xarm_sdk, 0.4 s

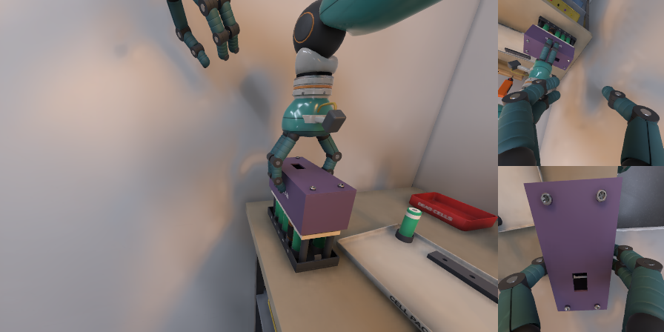R 486 125 131, -1 0 -100, -68 73 0, 74, tips 0 -48 145, 12 43 147, -12 43 147. L 428 280 352, 50 -19 -85, 31 95 -3, 63, tips 0 41 146, 12 -40 147, -12 -39 147. Base. Head 33 20. Camera 186 51 266, 79 51 -34, 54 -84 0
right.set_servo_cartesian([485.8, 125.0, 131.0, 179.9, -0.3, -137.1])
right.set_gripper_position(500)
right.move_thumb(0.0, -48.4, 145.5)
right.move_index(11.5, 42.8, 146.7)
right.move_middle(-11.5, 42.8, 146.6)
left.set_servo_cartesian([427.9, 279.5, 351.7, -178.0, 31.9, 163.3])
left.set_gripper_position(427)
left.move_thumb(0.0, 40.9, 145.8)
left.move_index(11.5, -39.5, 147.0)
left.move_middle(-11.5, -39.5, 146.8)
base.move(0.0, 0.0, 0.0)
head.move(33.0, 19.9)

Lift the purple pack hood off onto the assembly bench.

right.set_servo_cartesian([450.3, 97.0, 183.0, 179.8, -0.3, -137.1])
right.set_gripper_position(401)
right.move_thumb(0.0, -25.4, 142.7)
right.move_index(11.5, 22.5, 143.9)
right.move_middle(-11.5, 22.3, 143.8)
left.set_servo_cartesian([427.9, 279.5, 351.9, -178.0, 32.0, 163.3])
left.set_gripper_position(432)
left.move_thumb(0.0, 40.9, 145.9)
left.move_index(11.5, -39.9, 147.0)
left.move_middle(-11.5, -39.8, 146.8)
base.move(-0.2, -0.1, 0.0)
head.move(32.9, 19.9)
